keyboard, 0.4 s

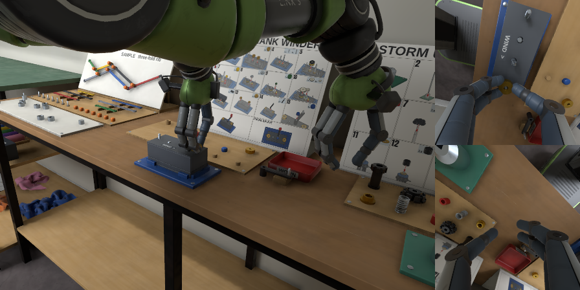R 223 193 453, 0 100 0, -99 0 -15, 31, tips 0 -25 145, 12 23 146, -12 23 146. L -33 227 572, -2 100 -1, 43 2 90, 11, tips 0 15 143, 12 -14 145, -12 -14 145. Base. Camera 302, 2 37 93, 100 -5 0

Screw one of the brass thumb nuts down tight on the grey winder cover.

L> d1 r1 e31 x11 thumb 0 2 2 index 0 -1 1 middle 0 -2 1
